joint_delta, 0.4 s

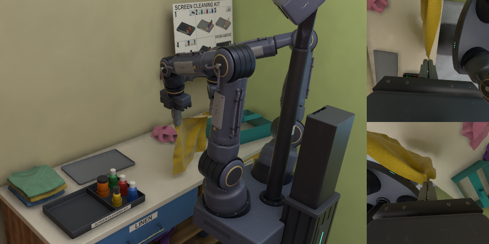R joints -42 11 -9 108 -16 74 -5, 339 -85 248, 0 -1 -100, 70 -71 0, 2. L joints -99 17 -86 110 8 71 -80, 338 115 258, 0 -18 -98, -100 -1 0, 2. Torso joints 501. Base. Camera -549 1070 854, 61 -68 -41, -72 -69 7

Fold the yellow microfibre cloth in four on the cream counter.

R505496497516497485497498 L494494492510494493499498 B500500500
